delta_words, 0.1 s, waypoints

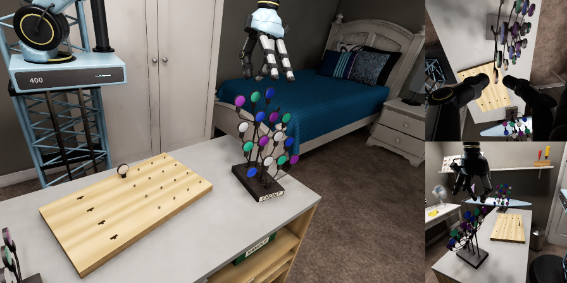R 143 189 752, -7 98 -16, 48 -11 -87, 22, tips 0 -24 176, 30 121 160, 0 21 178, -30 122 159. Base. Camera 573, 5 51 86, 100 -9 0

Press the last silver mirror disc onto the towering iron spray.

R left 48 down 22 near 13 cw 3 tipleft 1 open 1t500499500i500504497m500501500r500503498 B500500500
